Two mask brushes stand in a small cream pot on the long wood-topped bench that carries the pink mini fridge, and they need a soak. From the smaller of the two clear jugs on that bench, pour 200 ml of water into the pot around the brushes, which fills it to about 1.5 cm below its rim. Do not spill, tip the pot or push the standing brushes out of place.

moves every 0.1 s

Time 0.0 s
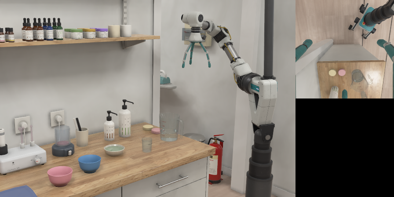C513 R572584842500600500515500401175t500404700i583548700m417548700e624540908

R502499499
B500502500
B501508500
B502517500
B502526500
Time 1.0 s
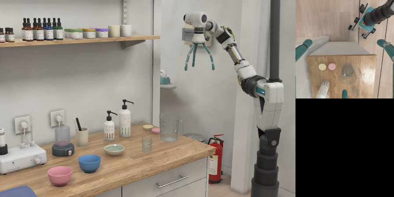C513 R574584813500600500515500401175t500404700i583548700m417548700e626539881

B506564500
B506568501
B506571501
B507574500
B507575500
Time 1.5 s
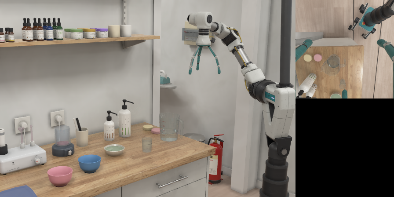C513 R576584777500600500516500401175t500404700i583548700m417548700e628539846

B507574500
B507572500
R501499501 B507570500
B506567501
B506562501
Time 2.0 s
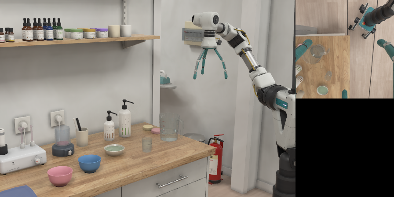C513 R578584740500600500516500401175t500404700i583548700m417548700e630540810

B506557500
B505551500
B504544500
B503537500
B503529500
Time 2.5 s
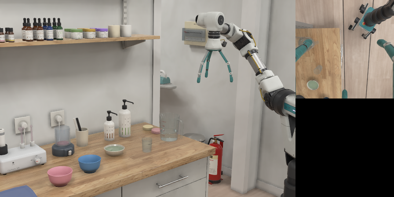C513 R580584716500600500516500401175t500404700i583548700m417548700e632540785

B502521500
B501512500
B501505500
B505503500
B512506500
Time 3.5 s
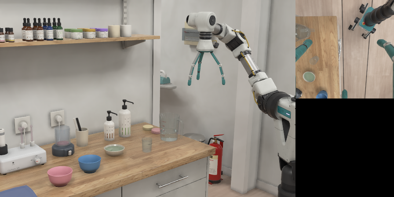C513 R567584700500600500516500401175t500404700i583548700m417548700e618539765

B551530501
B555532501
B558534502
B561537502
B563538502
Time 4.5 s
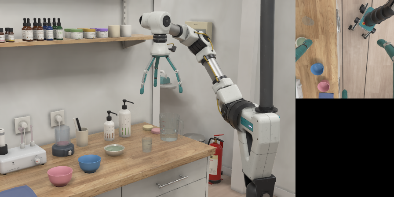C513 R509584649500600500517500401175t500404700i583548700m417548700e563539719

B555533501
B551531501
B546528502
B540525502
B534521501
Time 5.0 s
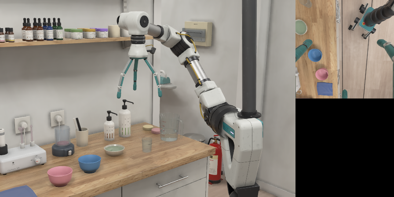C513 R487584630500600500518500402175t500404700i583548700m417548700e540540699

B527517500
B521512500
B513508501
B506504501
hold
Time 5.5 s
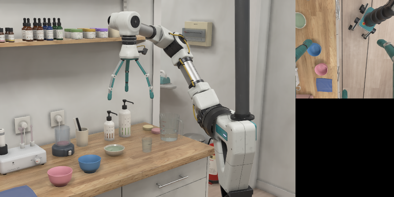C513 R481584624500600500518500402175t500404700i583548700m417548700e532540692

hold
hold
hold
hold
hold
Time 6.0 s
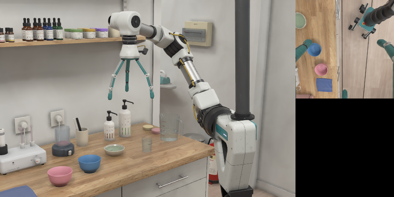C513 R481584624500600500518500402175t500404700i583548700m417548700e532540692

hold
hold
R499501502500501501500
R496504507501501503500
R490510516501502506500
R484516525502504508500
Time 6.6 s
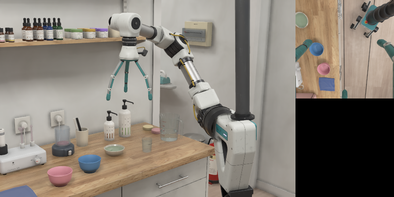C513 R479586626497600501517501401175t500404700i583548700m417548700e533540693

R477523536503505511500
R472528546503507514500e510526535
R471529553504507516500e513532540
R473528559504508516500e515537543
R477525563504507516500e518540543
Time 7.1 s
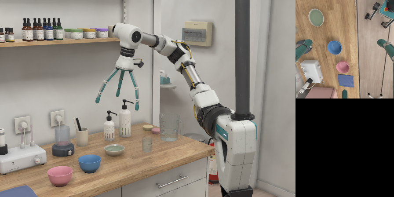C513 R465598648477597506506507400175t500404700i583548700m417548700e537550706

R481522565504507515500e521544543
R487519567504507515500e523551543
R492517569504507514500e523559543
R499515571504507514500
R506513571504506513500
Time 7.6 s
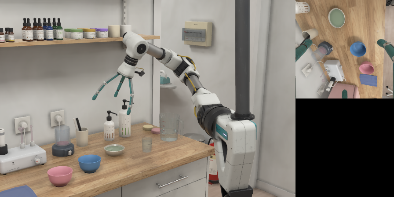C513 R459605674460591512495511401175t500404700i583548700m417548700e546571724

R513511571503506512500
R518510567503505511500
R516507549503504508500
R511504529
R507501513502502501500
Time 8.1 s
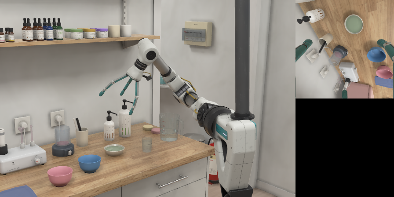C513 R462609700448584517488512401175t500404700i583548700m417548700e547606734

R506499507502502501500
R505499506
R505499506e501514501
R505499507500501501500e506510502
R505500507
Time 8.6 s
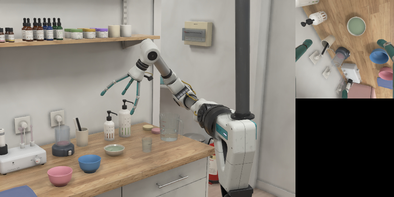C513 R464609703447583518486513402175t500404700i583548700m417548700e547610734

R505500508501501501500
R505500508501501502500e507511502
R505499507e509509502
R505499507e510509503
R506498507500501501500
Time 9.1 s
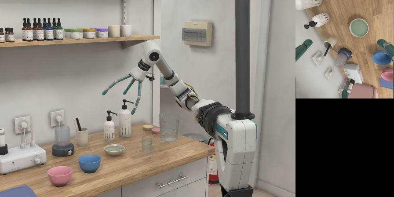C513 R465609707446582519485513402175t500404700i583548700m417548700e550612734

R505500507500501501500
R505500507
R505500506501501502500
R505499506
R510501514501501503500e515519502
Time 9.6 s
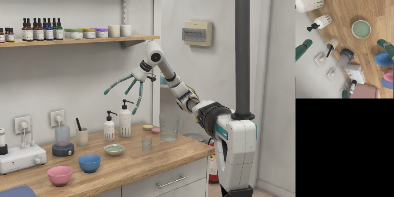C513 R467610710445581521484514402175t500404700i583548700m417548700e552616735

R521504531501502506500e529533501
R535508547502504508500e540548499
R547509555502505510500e553556496
R555511554503506511500e565554491
R559512549503506511500e580547486
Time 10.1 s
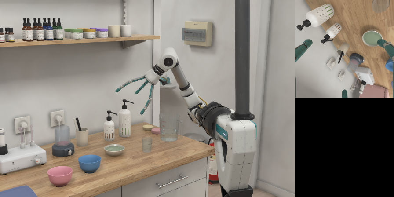C513 R481613730436573525477513404175t500404700i583548700m417548700e567632734

R564513545503506512500e590542478
R567513540504506512500e591542469
R569516536504507513500e586546458
R569519531504507513500e572555449
R568525526503507514500
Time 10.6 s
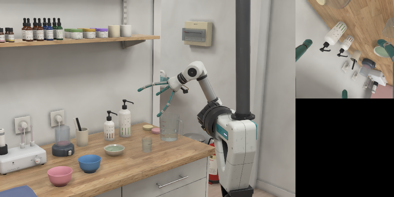C513 R505619746428561533467512406175t500404700i583548700m417548700e602651722

R567530521503508516500
R565537516504508517500
R563543511504509518500
R558547507504509518500
R552549504504509517500
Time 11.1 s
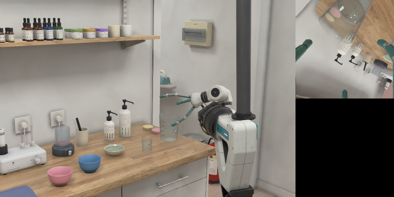C513 R533634754419538546453506412175t500404700i583548700m417548700e613683689

R543547502504508516500
R535542501503507513500e469542429
R526534500502505511500e470529448
R518524500501504507500
R511515500501502505500
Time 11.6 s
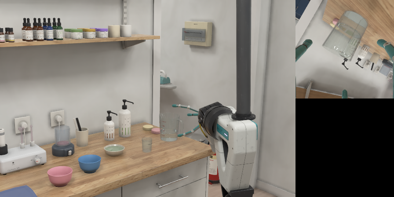C513 R546648756418522553445500416175t500404700i583548700m417548700e603700660

hold
hold
hold
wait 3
R499497498
hold
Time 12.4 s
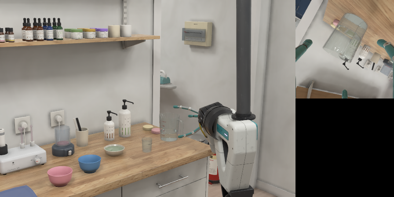C513 R546649756418521554445500416175t500404700i583548700m417548700e602701658

hold
hold
R497500500
R493503502
R486507505
R481510508
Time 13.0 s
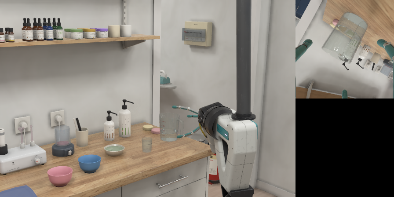C513 R545650756418521554445500416175t500404700i583548700m417548700e601702658

R477512511500499500500
R474513513
R473513514
R473513514
R475511513
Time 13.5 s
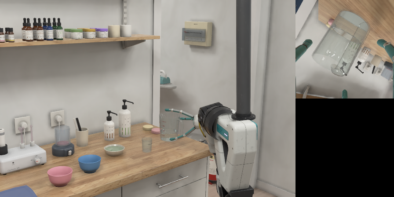C513 R534656762418521553446500416175t500404700i583548700m417548700e595703659

R478510512e483503508
R484507509
R489505506t500503500i498499500m502499500
R494503503t500505500i496498500m504498500
R497502500t500505500i496498500m504498500
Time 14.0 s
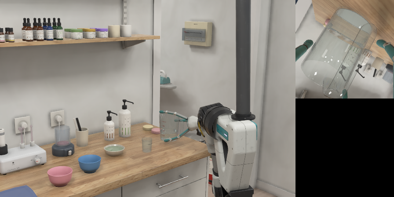C513 R527659766418521553446500416174t500407700i581547700m419547700e590704661

R499502498t500505500i496498500m504498500
R499502498t500505500i496498500m504498500
R500503498t500499500i496498500m504498500
R499503498t500499501i497498500m503498500
R499503497i497498500m503498500
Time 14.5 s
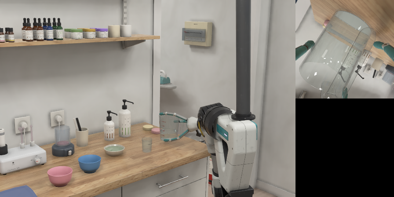C513 R527661766418521553446500416163t500409699i575544700m425543700e589704660

R499502498i497498500m503498500
R500503498t500499500i497498500m503498500
R500503498i497498500m503498500
R500503498i497498500m503498500
R500503499i497498500m503498500
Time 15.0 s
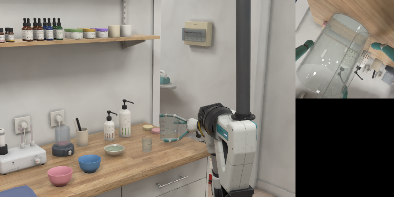C513 R527663765418521553446500416156t500407700i569540700m431540700e589705658

R500503499i497498500m503498500
R500504499i497498500m503498500
R500503499i497498500m503498500
R500503499i497498500m503498500
R500502499i497498500m503498500
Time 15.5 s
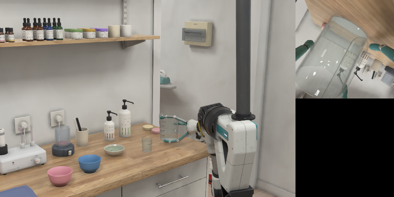C513 R527664765418521553446500416148t500407700i565537700m435537700e588705657

Ri496498500m503498500
Rm504498500
Ri496498500m504498500
Ri496498500m504498500
Rm504498500
Ri496498500m504498500
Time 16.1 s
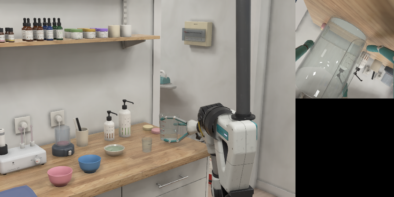C513 R527665765418521553446500416140t500407700i559534700m441534700e588705656

Ri496498500m504498500
Ri496498500m504497500
Ri496498500m504497500
Ri496498500m504497500
Ri496498500m504497500
Ri496497500
Ri496497500m504496500
Ri496497500
Ri496498500m504496500
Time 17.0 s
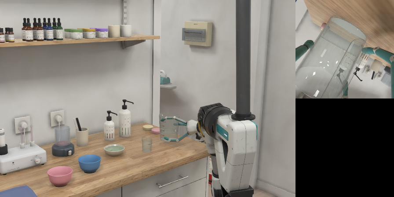C513 R527665765418521553446500416127t500407700i548527700m446532699e588705656

Ri496498500
Ri496498500m504496500
Ri496497500
Ri501500500m504496500
Ri501500500
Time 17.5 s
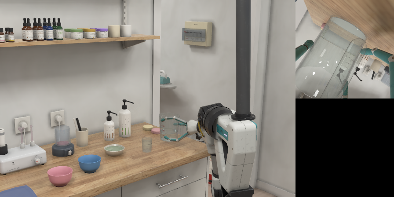C513 R527665765418521553446500416124t500407700i544526700m448532699e588705656

Rm504496501
hold
Rm504496500
hold
hold
hold
Rm504496500
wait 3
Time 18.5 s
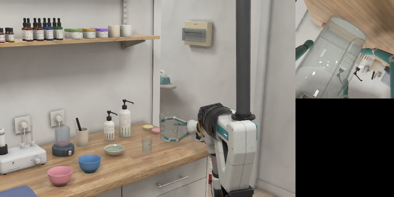C513 R527665765418521553446500416123t500407700i545526700m450531699e588705656

hold
Ri499499499m501497500
Rt500520504i477486496m523484498
Rt500540506i456474488m545472491
Rt500555505i445466480m558463482
Rt500556504i458465483m541464485
Ri474462486m520464490
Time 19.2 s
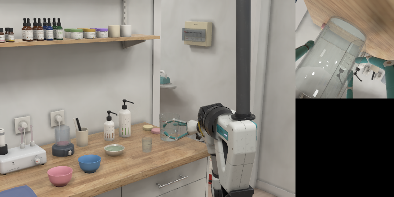C513 R527665766418521553446500416088t500410700i517525696m484527696e588705656

R500496499t500552505i482460488m508464493
R500493499499500499500i484459488m507463493
R499487498498500498500i486459488m506463493
R498478497497500497500i488458489m505464493
R496467496497500495500t500553505i490457489m504463493e513488534
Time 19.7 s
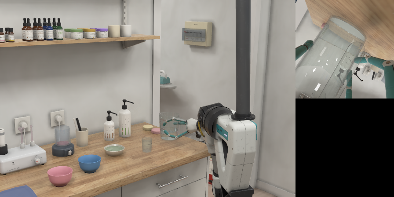C513 R526663765418523552446499416088t500408699i517523696m482525697e590704659

R495457495496499493500i492456489m502463494e517482548
R494448495494499492500t501553505i493457489m500462493
R492440494492500490500
R489436492492500489500
R485436491492500489500
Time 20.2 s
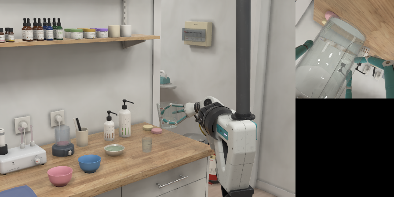C513 R524644764422538549446497416088t500408699i517523696m481524697e599692685

R480442487492499489500
R474450484493499490500e507438567
R467461479494499491500e508441554
R460472475495499493500e513444542
R453482470496499494500t501553505m501462493e504452535
